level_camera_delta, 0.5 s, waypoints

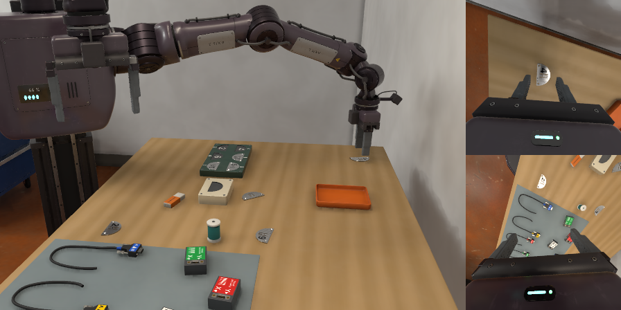R -227 189 702, 0 100 0, 93 0 37, 110. L 374 450 1199, -1 100 0, 4 0 -100, 52. Base. Camera 487, -1 36 93, 100 2 0

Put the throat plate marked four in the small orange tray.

R500500500 L498499499500500500500 B500500500
